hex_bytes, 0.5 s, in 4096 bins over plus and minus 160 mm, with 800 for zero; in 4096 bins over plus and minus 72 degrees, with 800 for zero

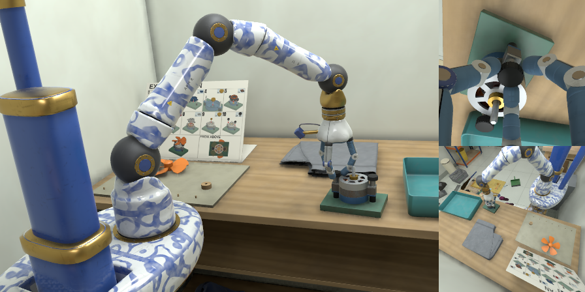R 262 499 1179, 0 100 -2, 57 1 82, 26, tips 0 -21 146, 19 10 146, -18 10 146. Base. Camera 595, -3 32 95, 99 10 0

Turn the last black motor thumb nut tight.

8018017928027F43E8CF28007EE8038108128007EE810806800800800
